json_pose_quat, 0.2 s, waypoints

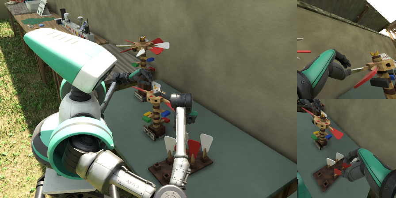R 427 -19 1026, -15 16 -98, 70 71 1, 26, tips 15 26 124, 24 67 125, 7 67 125, -9 40 66, -21 39 59. L 411 476 1007, 65 -67 -37, -49 2 -87, 6, tips 15 -34 124, 24 -54 125, 6 -57 125, -10 -43 56, -22 -42 51. Base. Camera 141 -841 1629, 17 86 -48, 98 -21 -3
{"right": {"position": [0.427, -0.019, 1.026], "rotation": [0.099, -0.376, -0.920, -0.047], "gripper": 0.026, "thumb": [0.015, 0.026, 0.124], "index": [0.024, 0.067, 0.125], "middle": [0.007, 0.067, 0.125], "ring": [-0.009, 0.040, 0.066], "little": [-0.021, 0.039, 0.059]}, "left": {"position": [0.411, 0.476, 1.007], "rotation": [0.118, -0.438, 0.702, -0.548], "gripper": 0.006, "thumb": [0.015, -0.034, 0.124], "index": [0.024, -0.054, 0.125], "middle": [0.006, -0.057, 0.125], "ring": [-0.010, -0.043, 0.056], "little": [-0.022, -0.042, 0.051]}, "base": [0.000, 0.000, 0.000]}

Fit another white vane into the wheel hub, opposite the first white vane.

{"right": {"position": [0.418, 0.021, 0.989], "rotation": [0.007, -0.369, -0.929, -0.022], "index": [0.024, 0.066, 0.125], "middle": [0.007, 0.066, 0.125], "ring": [-0.010, 0.040, 0.065]}, "left": {"position": [0.402, 0.484, 1.031], "rotation": [0.091, -0.495, 0.683, -0.529], "gripper": 0.024, "thumb": [0.015, -0.027, 0.124], "index": [0.024, -0.066, 0.125], "middle": [0.006, -0.066, 0.125], "ring": [-0.010, -0.042, 0.060], "little": [-0.022, -0.040, 0.054]}}
